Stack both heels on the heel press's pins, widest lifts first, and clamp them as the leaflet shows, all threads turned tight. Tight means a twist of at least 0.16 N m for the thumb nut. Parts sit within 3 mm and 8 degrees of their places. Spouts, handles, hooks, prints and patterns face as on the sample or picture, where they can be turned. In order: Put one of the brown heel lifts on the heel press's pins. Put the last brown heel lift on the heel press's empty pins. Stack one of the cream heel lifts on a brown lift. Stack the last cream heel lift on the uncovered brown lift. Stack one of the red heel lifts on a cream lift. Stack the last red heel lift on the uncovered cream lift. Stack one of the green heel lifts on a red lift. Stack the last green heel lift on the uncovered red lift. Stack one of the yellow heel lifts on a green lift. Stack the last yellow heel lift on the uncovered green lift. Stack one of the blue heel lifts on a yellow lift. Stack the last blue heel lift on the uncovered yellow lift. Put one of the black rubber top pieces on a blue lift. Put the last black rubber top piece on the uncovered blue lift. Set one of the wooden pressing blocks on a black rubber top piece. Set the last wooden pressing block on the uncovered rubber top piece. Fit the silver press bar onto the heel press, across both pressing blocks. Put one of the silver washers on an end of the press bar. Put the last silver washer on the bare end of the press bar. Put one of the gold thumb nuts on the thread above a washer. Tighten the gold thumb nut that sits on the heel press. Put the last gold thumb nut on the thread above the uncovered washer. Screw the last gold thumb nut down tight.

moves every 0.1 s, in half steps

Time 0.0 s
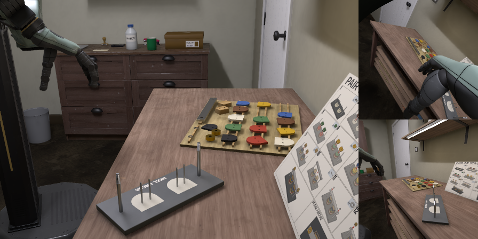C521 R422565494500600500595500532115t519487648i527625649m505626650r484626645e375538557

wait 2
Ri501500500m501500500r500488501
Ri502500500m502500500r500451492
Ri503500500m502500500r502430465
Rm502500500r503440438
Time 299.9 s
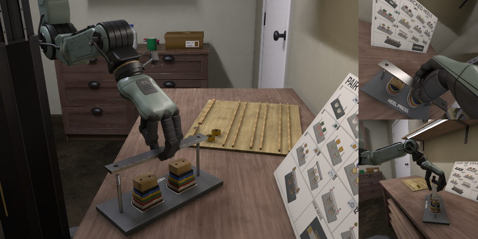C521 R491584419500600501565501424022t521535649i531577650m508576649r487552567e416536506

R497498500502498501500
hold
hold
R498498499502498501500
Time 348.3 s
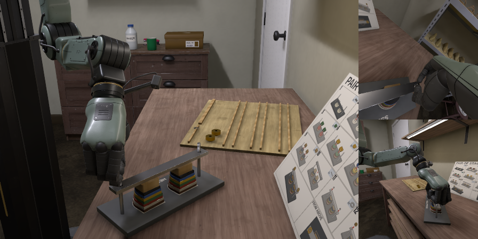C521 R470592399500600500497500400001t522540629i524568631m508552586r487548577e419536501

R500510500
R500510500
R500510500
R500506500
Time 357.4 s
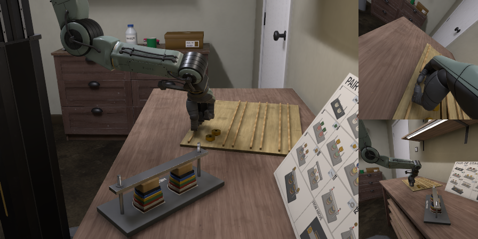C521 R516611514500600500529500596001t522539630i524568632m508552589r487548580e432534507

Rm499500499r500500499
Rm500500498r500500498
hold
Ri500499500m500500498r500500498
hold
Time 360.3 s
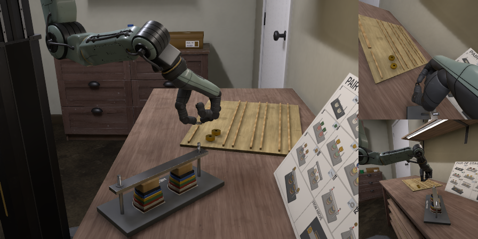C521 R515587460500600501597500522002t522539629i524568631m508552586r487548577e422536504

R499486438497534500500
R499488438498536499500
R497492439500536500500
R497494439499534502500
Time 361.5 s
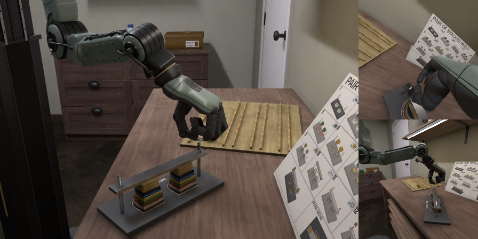C521 R514587434500600500596500471002t522539629i524568631m508552586r487548577e424535499

hold
hold
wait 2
R499502507
R498504511
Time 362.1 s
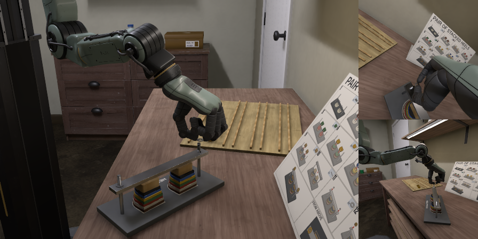C521 R514587435500600500596500471002t522539629i524568631m508552586r487548577e424535499

R495506512
R496506510
R498506506
R500504500
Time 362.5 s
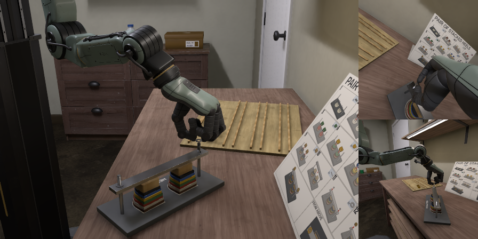C521 R514589436500600500596500471002t522539629i524568631m508552586r487548577e423535501

R500504500
R500504500
R500504500
R500504500
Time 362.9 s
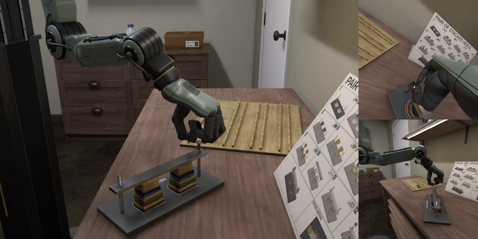C521 R514590436500600500596500471002t522539629i524568631m508552586r487548577e423535501

hold
R500504500i500498499
R500504500
R500504500t500502500
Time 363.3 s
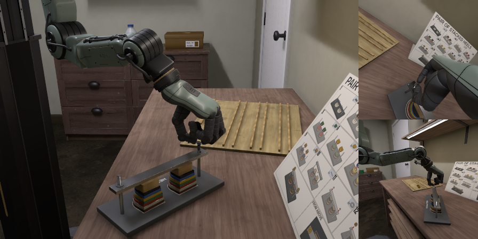C521 R514590436500600500596500471001t522539629i525567630m508552586r487548577e423535501

Ri500499500
hold
hold
R500508500
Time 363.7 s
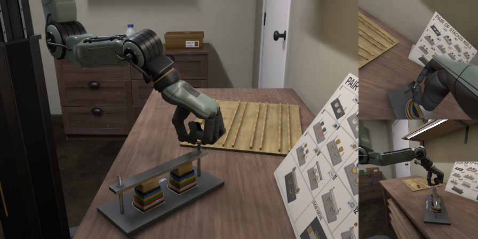C521 R514591436500600500596500471001t522540629i524568631m508552586r487548577e423535501

R500514500
R500514500
R500512500i500498499
R500510500i500499500
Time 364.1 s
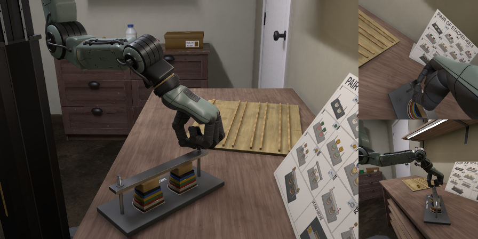C521 R514594436500600500596500471000t522541629i525566630m508552586r487548577e423535501

R500510500i500499500
Rt500501499i500499500
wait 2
Ri500501500
Rt500497501i499506500m500500501r500500501
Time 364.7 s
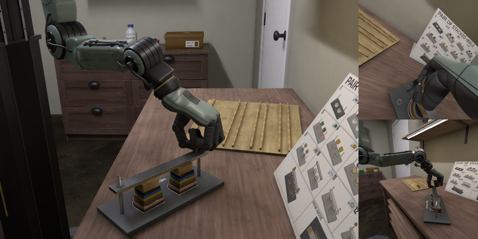C521 R514595436500600500596500471000t522541628i525566630m508552586r487548577e423535501

Rt500493502i498511500m500500503r500500503
Rt500492501i498512500
Ri499508500
Rt500498499m500500501
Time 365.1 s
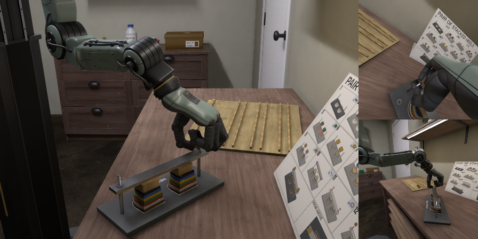C521 R514595436500600500596500471012t522534629i523578630m508552589r487548580e423535501

hold
hold
R500494500
R500480500
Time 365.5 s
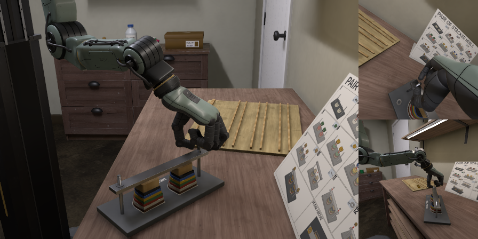C521 R514593436500600500596500471013t522534629i523579630m508552589r487548580e423535501

R500470500500502500500
R499468502500508500500
R497472503500516500500
R497476503500522500500
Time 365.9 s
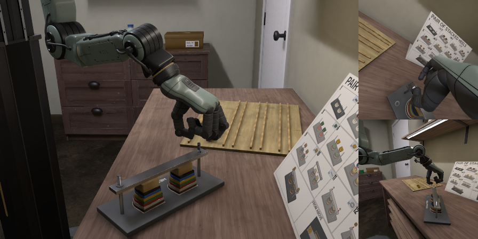C521 R513587436500600500593500463013t522534629i523579630m508552589r487548580e422535502

R497482503500526500500
R495488503500532500500
R493490505500536500500
R495492503500536500500
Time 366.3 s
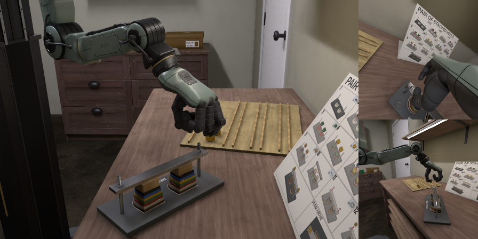C521 R512584437500600500580500440013t522534629i523579630m508552589r487548580e419536506

R495496503500536500500
R495498506500536500500
R495500506499536502500
R495502503499536502500
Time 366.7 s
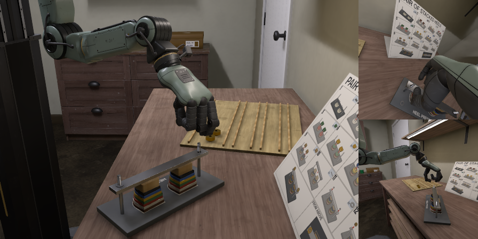C521 R511584438500600500563500423013t522534629i523579630m508552589r487548580e418536508

R495502503500536500500
R495502503500536500500
R495502503500536500500
R495504503500536500500
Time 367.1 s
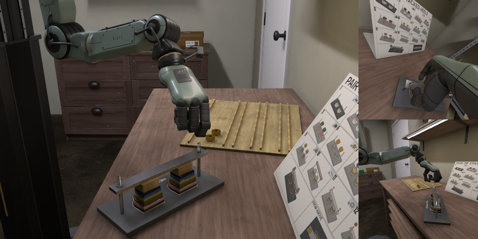C521 R509584439501600500536499407013t522534629i523579630m508552589r487548580e420536508

R496504505502536501500
R496504505502536501500
R495506503500536500500
R495508503500536500500
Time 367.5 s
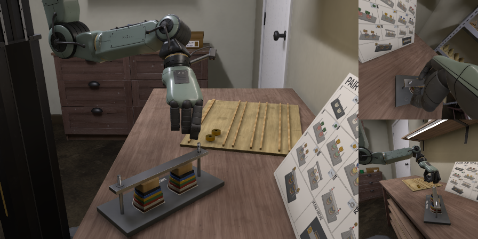C521 R508585439501600500508500400013t522534629i523579630m508552589r487548580e423536507

R495506503500536500500
R493506505500536503500
R495508503500536503500
R496508505500536500500
